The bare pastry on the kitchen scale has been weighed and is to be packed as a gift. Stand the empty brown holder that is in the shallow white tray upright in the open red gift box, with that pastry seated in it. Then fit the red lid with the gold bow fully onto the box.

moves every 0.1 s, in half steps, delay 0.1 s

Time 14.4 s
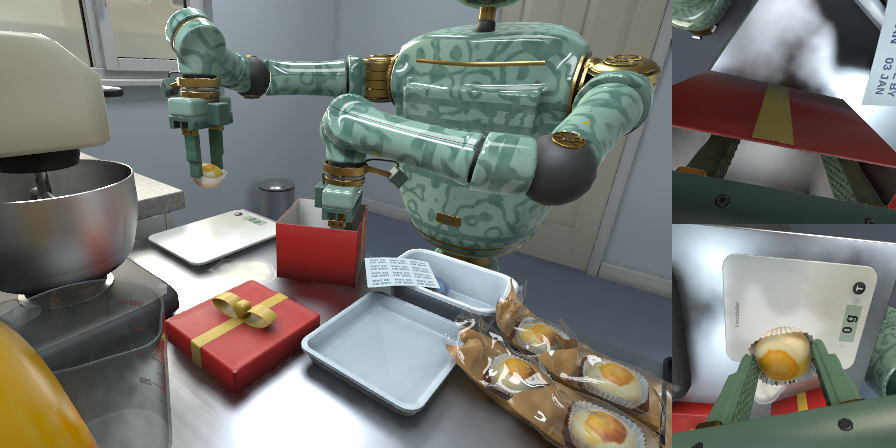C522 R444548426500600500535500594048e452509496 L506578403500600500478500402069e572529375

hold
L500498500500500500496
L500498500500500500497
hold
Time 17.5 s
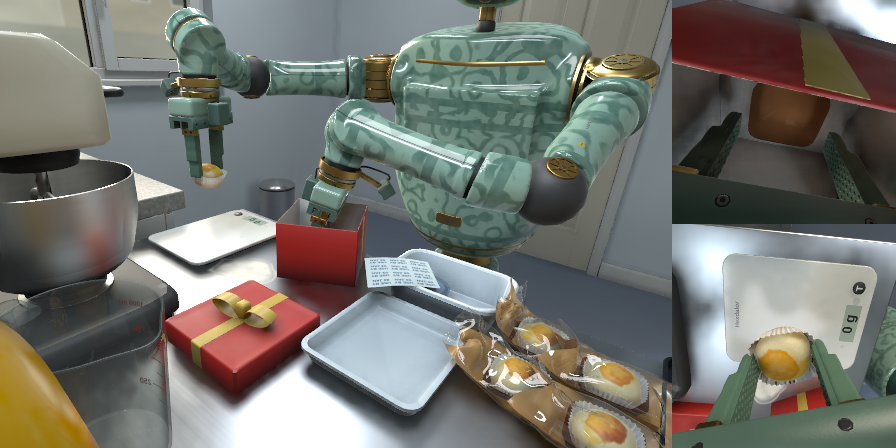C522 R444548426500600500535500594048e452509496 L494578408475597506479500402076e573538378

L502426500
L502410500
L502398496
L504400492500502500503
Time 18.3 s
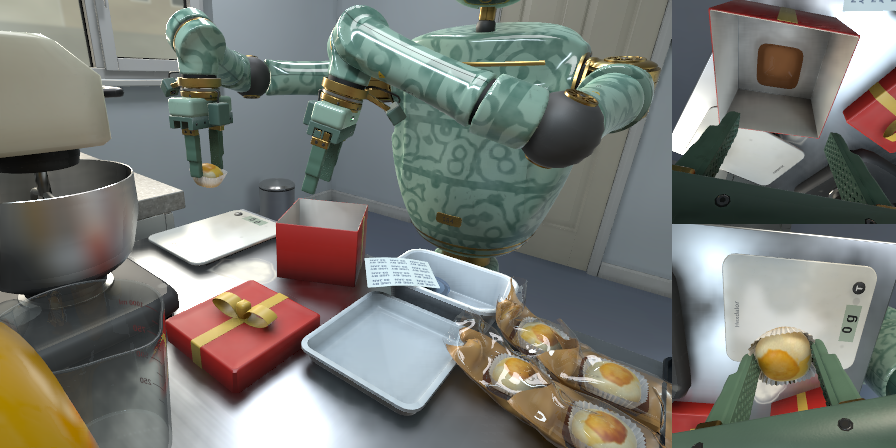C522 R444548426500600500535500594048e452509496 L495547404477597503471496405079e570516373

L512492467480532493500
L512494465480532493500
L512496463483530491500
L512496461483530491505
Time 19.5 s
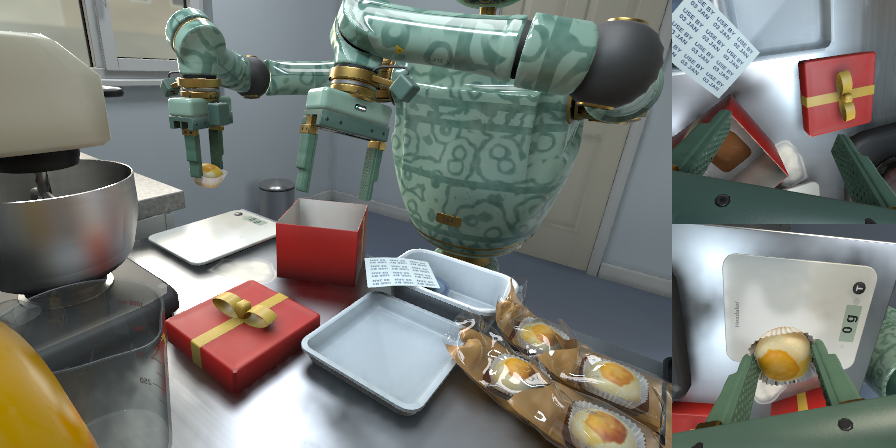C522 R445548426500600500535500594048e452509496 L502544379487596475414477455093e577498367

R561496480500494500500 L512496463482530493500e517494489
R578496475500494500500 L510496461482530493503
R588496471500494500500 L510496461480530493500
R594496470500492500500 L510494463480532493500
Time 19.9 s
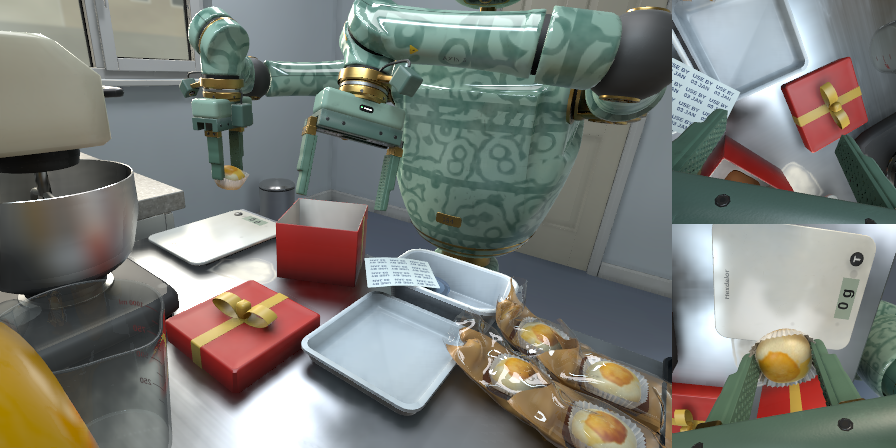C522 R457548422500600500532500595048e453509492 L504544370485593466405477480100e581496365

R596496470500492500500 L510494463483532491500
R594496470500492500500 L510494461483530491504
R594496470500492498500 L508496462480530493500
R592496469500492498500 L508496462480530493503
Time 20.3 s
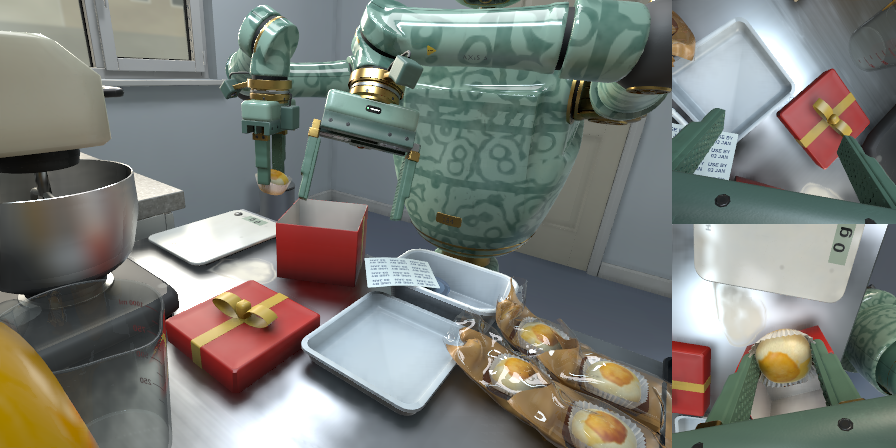C522 R477547415499600500526500596048e455510481 L506543362482589458402483507104e585493362

R580496475500494500500 L510494463482530493500
R567496480500494500500 L510494463482532493500
R547496485e516492471 L508494464482530493500
R529498492498498498500e509492485 L506494468484528493503
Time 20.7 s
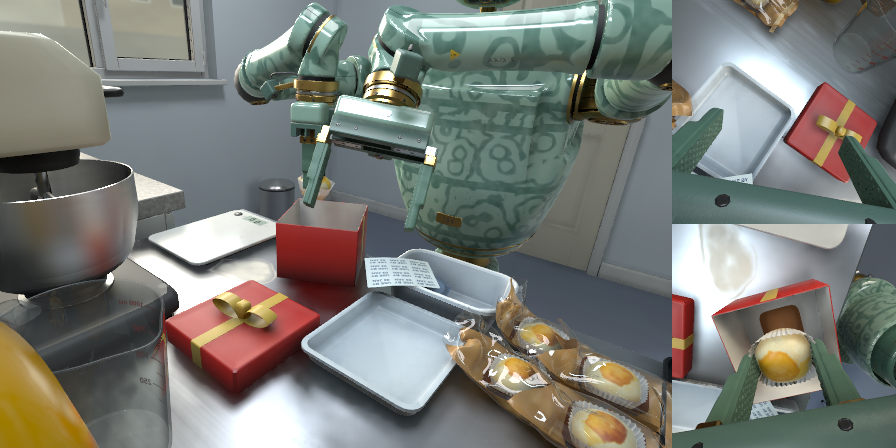C522 R495547409499600500521500598048e460510470 L508542353475584451406491532107e591492360

R514498497e504498492 L506496474486522495500
L505498480488518495500
R502498500500500500500 L505498486494512498500
L502498494496506500500
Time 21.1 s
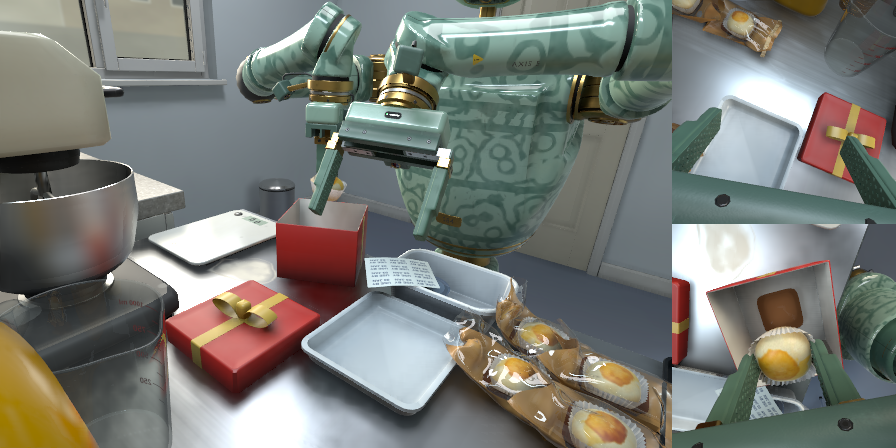C522 R499547408500600500520500598048e462509468 L509541347470580448413499549110e596492358

hold
L500498500500500500500
hold
hold
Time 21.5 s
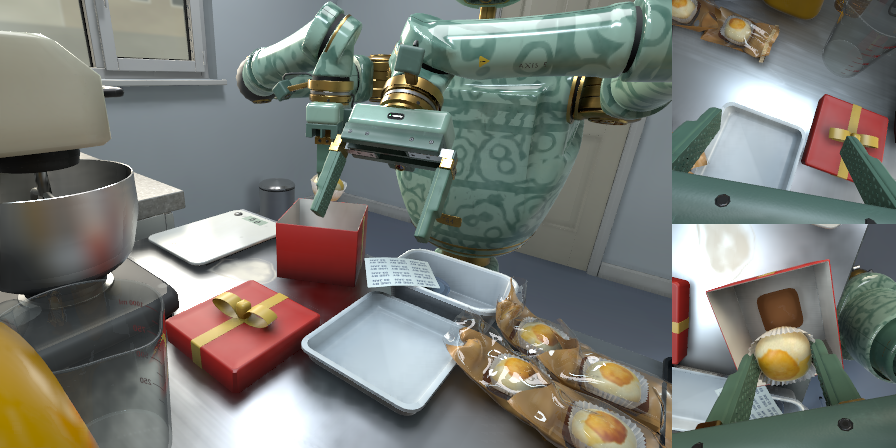C522 R499547408500600500520500598048e462509467 L509541346468579447414500552110e597492357

R494520502
R488542501500502500500
R488560501500504500500
R490572499
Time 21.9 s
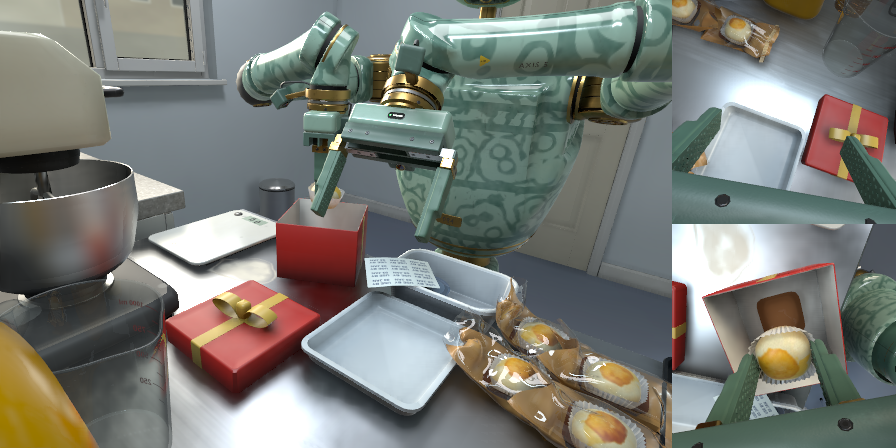C522 R498551408500600500521500598048e461512468 L509541346468579447414500552110e597492357

R494578500
R498574502e506552508
R500562502
R500546502
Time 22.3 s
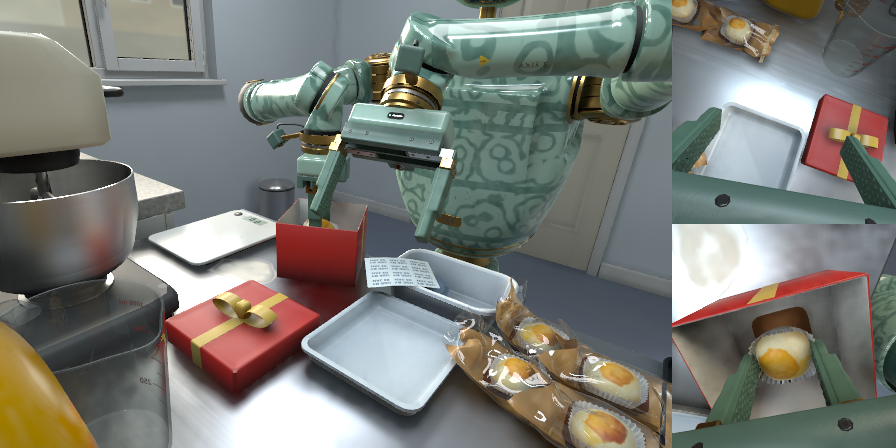C522 R496568408500600500522500598048e462522471 L509541346468579447414500552110e597492357

R502534500
R502524500
R500512502
R500502502
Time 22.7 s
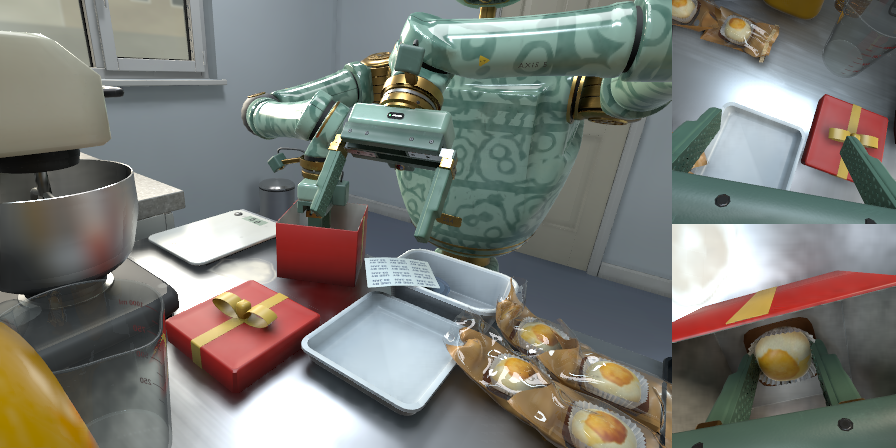C522 R496576408500600500522500598048e463527471 L509541346468579447414500551110e597492357

hold
hold
R500500500500500502512
hold
R502498500500500500500
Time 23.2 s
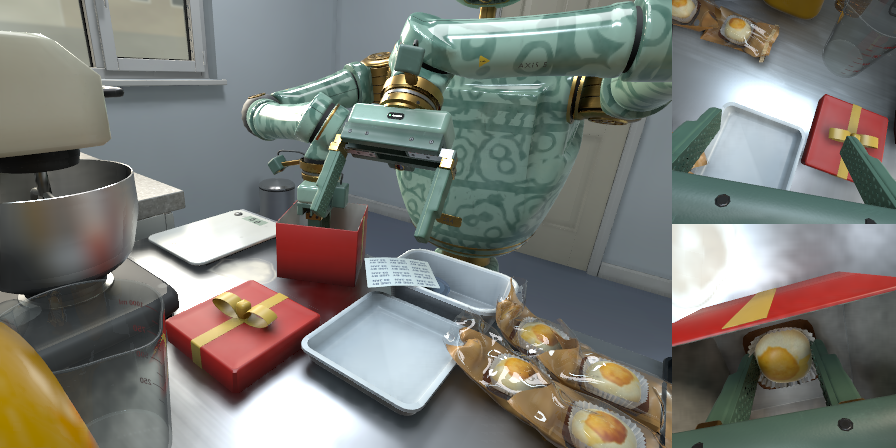C522 R496577408500600500522500598058e463527472 L509541346468579447414500551110e597492357

hold
hold
hold
R500476502
R500450502
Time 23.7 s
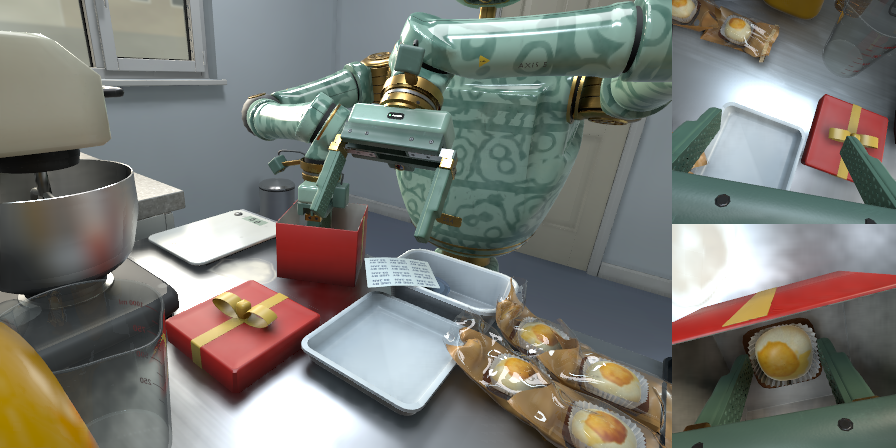C522 R496577408500600500522500598060e463527471 L509541346468579447414500552110e597492357

R502424500 L502498502
R500408500
R498398504e494442494
R489400509500502500500 L498500502
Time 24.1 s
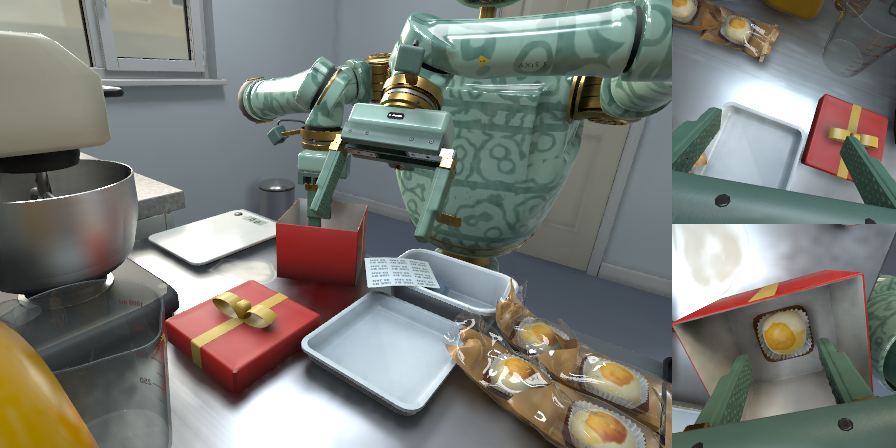C522 R496562408500600500522500598060e461517470 L509541346468579447414500552110e597492357

R463416520492506506500 L481504511
R434440534485512511500 L459510522
R413462547481516515500 L436514534
R405478550481516515500 L420518539
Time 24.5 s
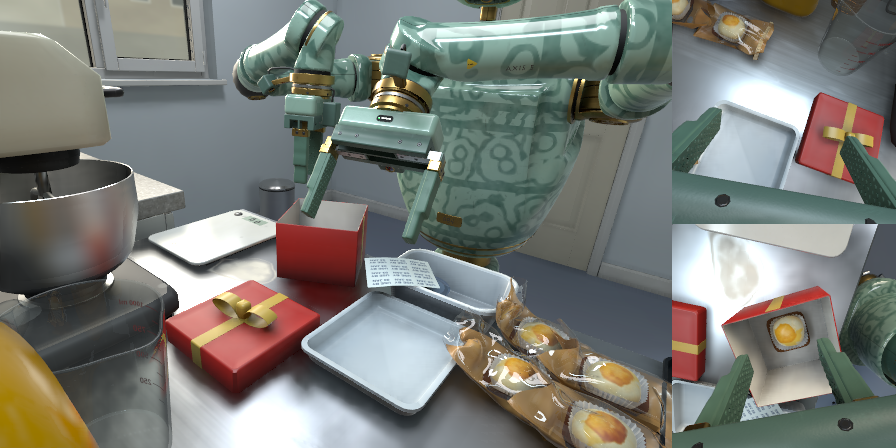C522 R488544412495600494526507596060e457507477 L505543348468579448414500551110e592493359

R405484550481516515500e476506597 L413526543e413514551
R407484551481516515500e484510595 L413534543e412512559
R417486547483514515500e491508586 L428544538
R429486540485512513500 L444552529
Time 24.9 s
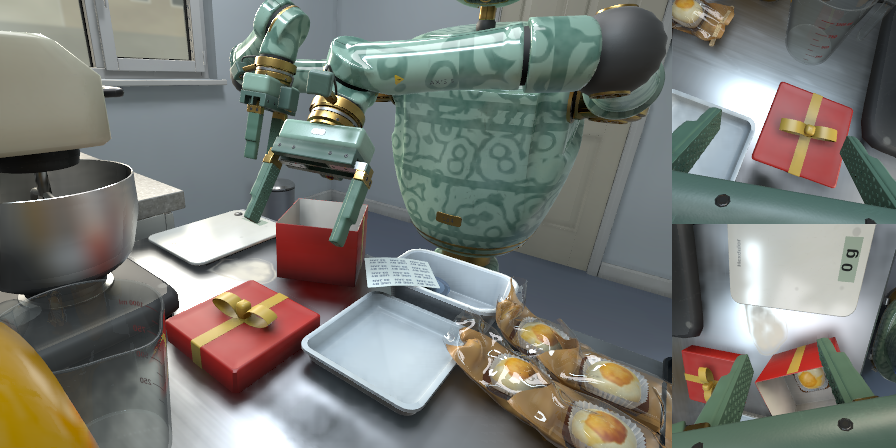C522 R467540423483597480536525590060e452507498 L487549357469579447414500551110e574495370

R448490527489508509500 L463546518
R469494518494506506500 L479532511
R485496509 L492516506500500500500
hold
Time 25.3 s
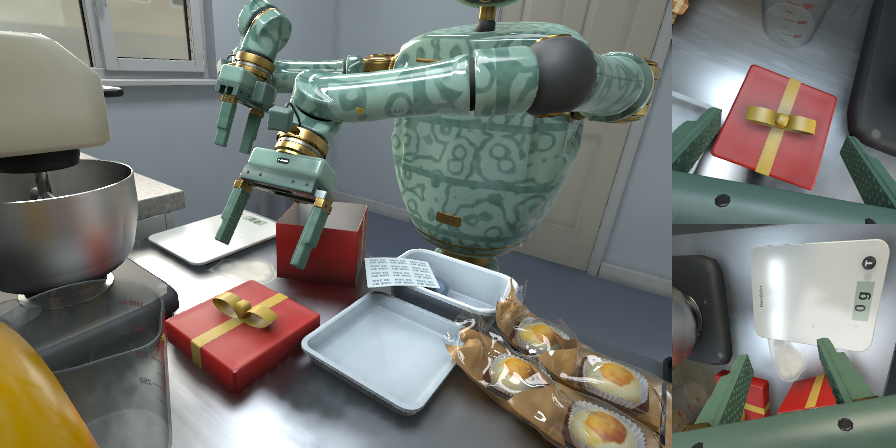C522 R455538429474593473540535585060e451508510 L477558361469579447414500551110e565502377

hold
hold
hold
hold
L498514494
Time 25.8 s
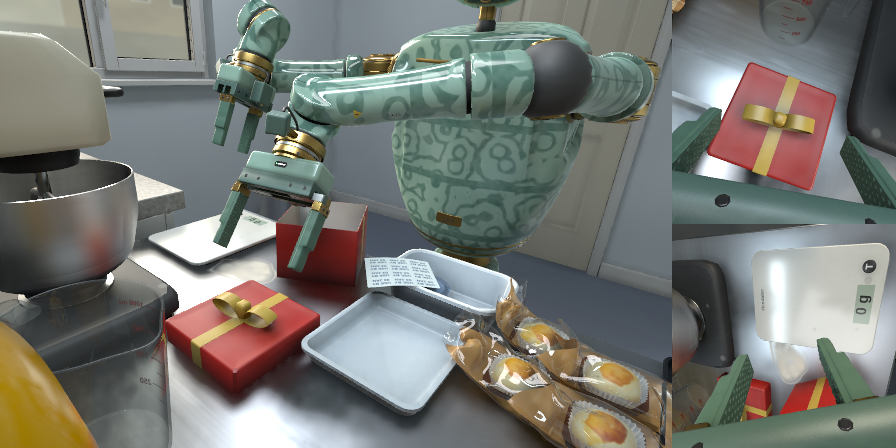C522 R455537430474593473540535584060e451508511 L477559361469579447414500551110e565503377

L495530488500500500497e494508508
R500498500 L491540481
L489542479
L491544483500500502497
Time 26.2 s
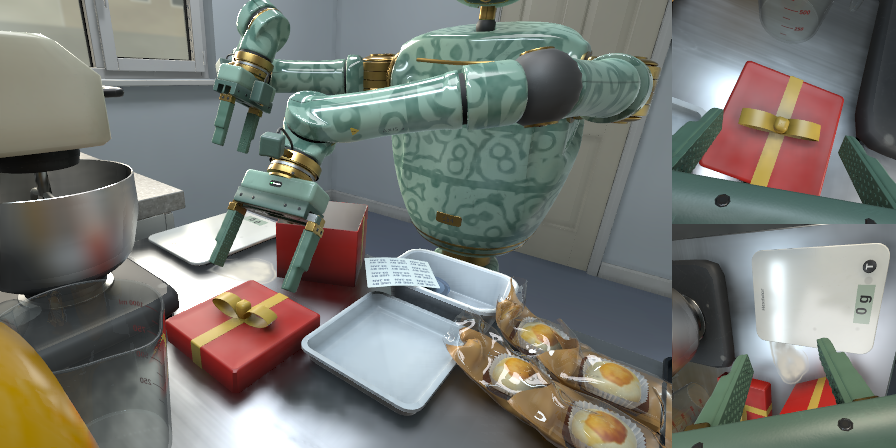C522 R455537429474593473540535584060e451508511 L476566358469579447414500551107e564505379

L493538488
L497530490
L498522494
L498512496
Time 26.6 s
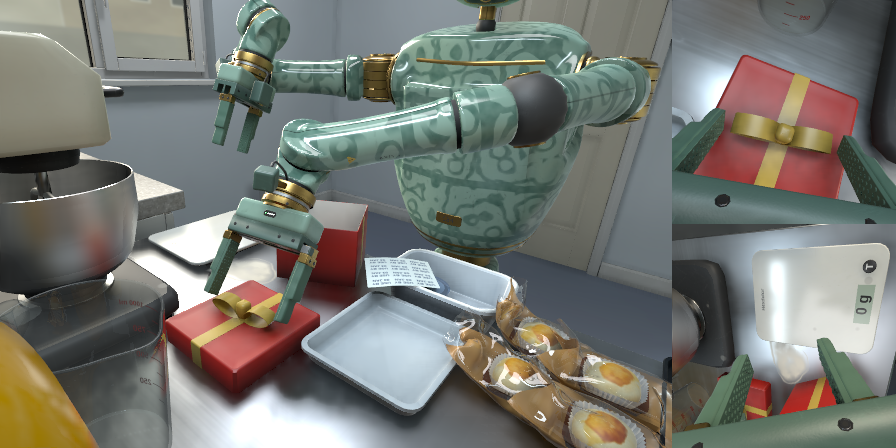C522 R455537429474593473540535584060e451508511 L474574355468579447414500551104e562512381

hold
hold
hold
L502498502500500500497
L502498502500500500496
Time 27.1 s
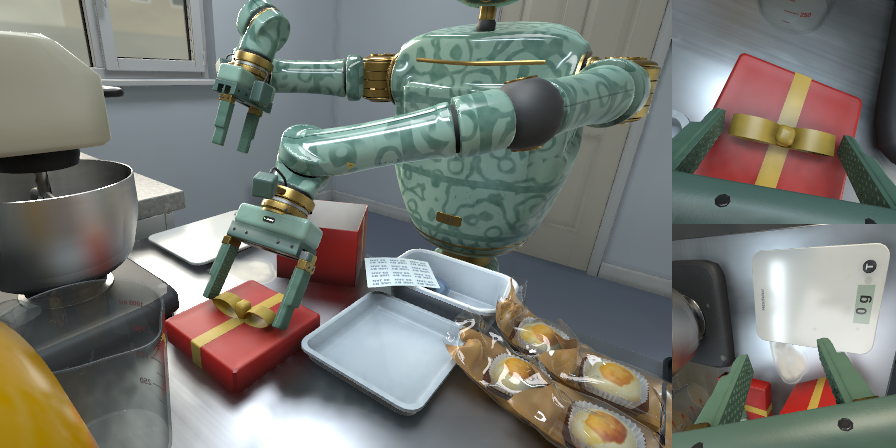C522 R455537429474593473540535584060e451508511 L474575355468579447414500551104e562513382

L500498500
L500498500500500500497
hold
L502498500500500500497
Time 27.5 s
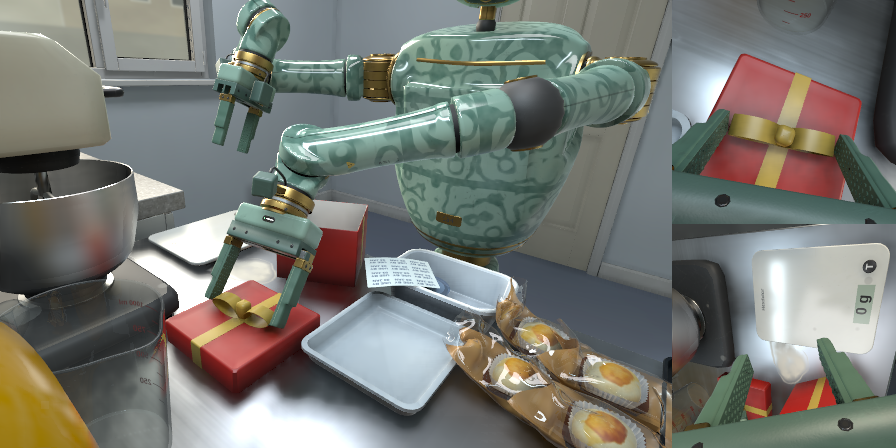C522 R455537429474593473540535584060e451508511 L474575355468579447414500551097e562513382

L502498500
L500500500500500500497
hold
hold
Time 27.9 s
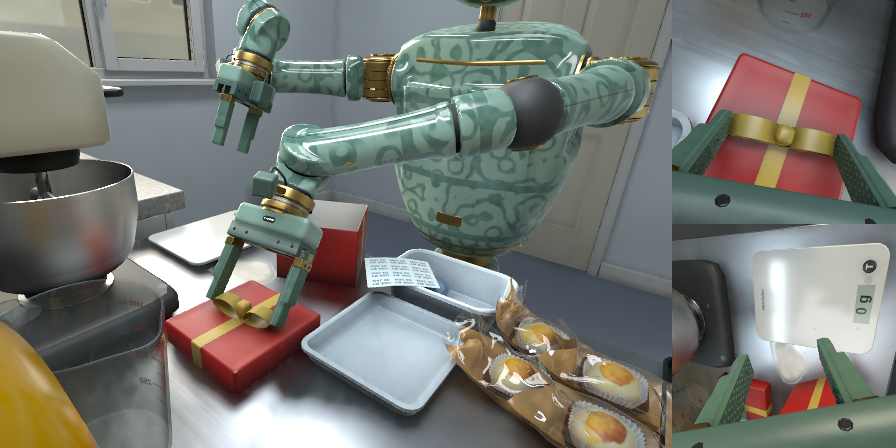C522 R455537429474593473540535584060e451508511 L474575355468579447414500551092e562513382

L502500502
hold
hold
hold
L500478500
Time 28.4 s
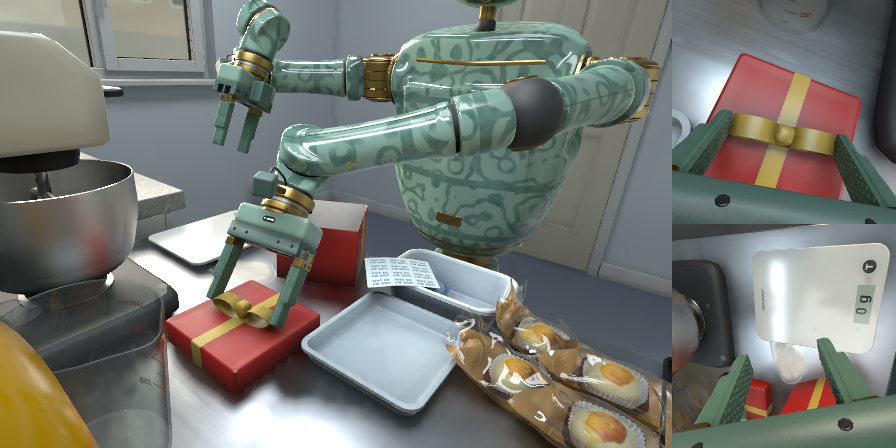C522 R455537429474593473540535584060e451508511 L474575355468579447414500551092e562513382

L500454500
L502428500
L504414504
L506404508
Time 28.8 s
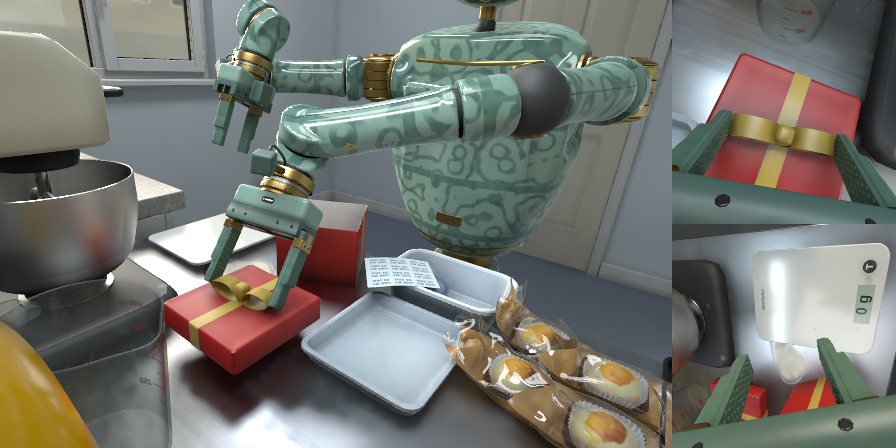C522 R455537429474593473540535584060e451508511 L474566355468579447414500551092e562508380

L507408514498502500500
L513424525498510500500
L516448533498520502500
L518468537498528502500
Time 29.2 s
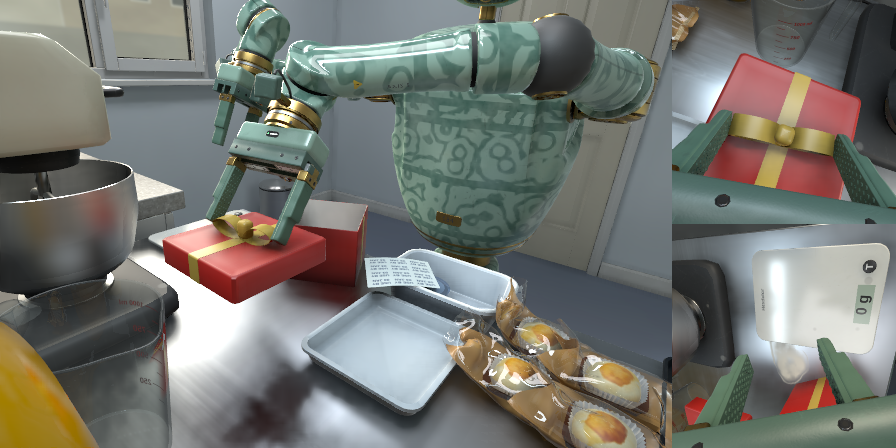C522 R454537430474593473540535584060e451508511 L475547358466578448416500554092e566495378

L518480539498532500500
L519490545496534500500
L521496549496534502500
L525500552498536502500
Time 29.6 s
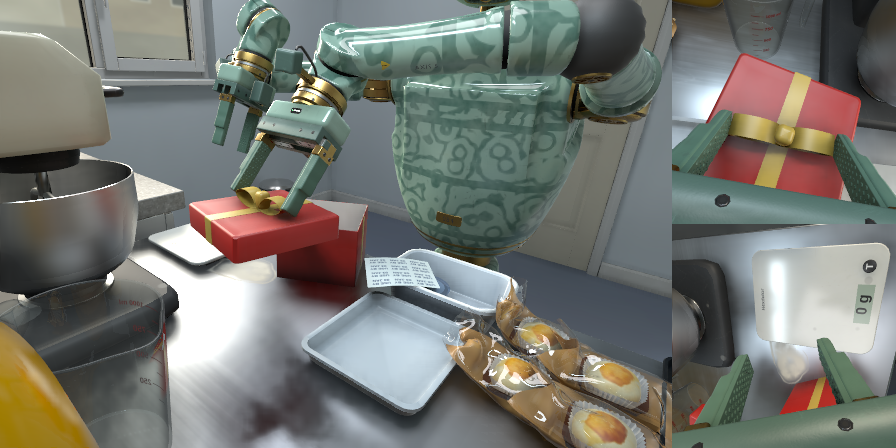C522 R455537429474593473540535584060e451508511 L479542367455577455431501572092e574491371

L527502552498536500500
L525504554498534500500
L525502556498534502500
L527502556498536502500
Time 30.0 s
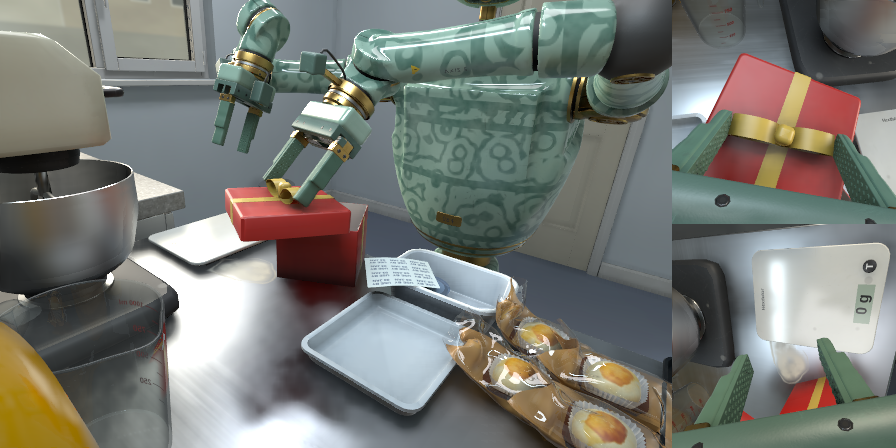C522 R455537429474593473540535584060e451508511 L485543378443576467452502588092e581491366

L527502554496536500500
L527502554496534500500
L527502556498534502500
L527502556498534502500
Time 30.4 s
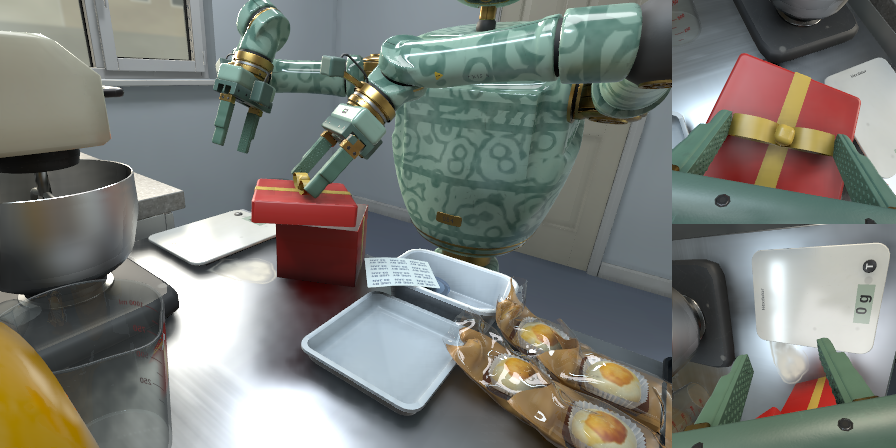C522 R455537429474593473540535584060e451508511 L490543390436575482477504597092e587492362

L529502554498532500500e519496491
L529504554498526500500
L527506550498520500500
L522508541
